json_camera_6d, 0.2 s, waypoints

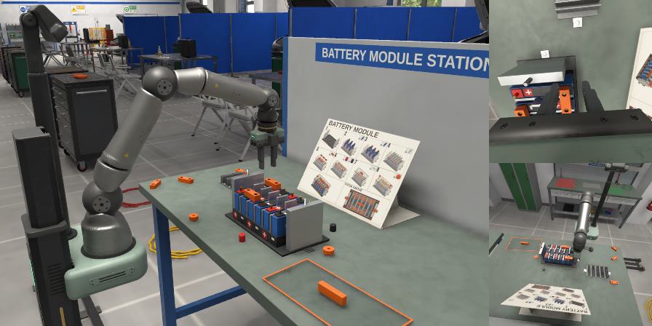R 79 4 1514, 2 95 31, 85 -18 49, 38. Base. Camera 634, -2 -95 -31
{"arm": {"position": [0.079, 0.004, 1.514], "rotation": [-0.522, -0.253, 0.815, 0.853, -0.177, 0.491], "gripper": 0.038}, "base": [0.000, 0.000, 0.000]}

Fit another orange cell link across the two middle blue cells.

{"arm": {"position": [0.066, -0.003, 1.567], "rotation": [-0.522, -0.253, 0.815, 0.853, -0.176, 0.491], "gripper": 0.038}, "base": [0.000, 0.000, 0.000]}
